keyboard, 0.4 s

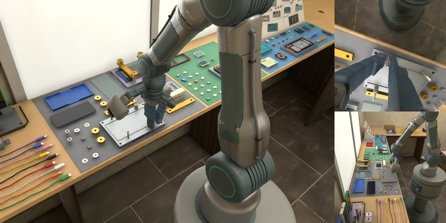R -7 730 717, 0 100 0, -74 0 -67, 12. Base. Camera 760, 4 68 73, 100 -6 0

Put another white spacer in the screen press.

> z15
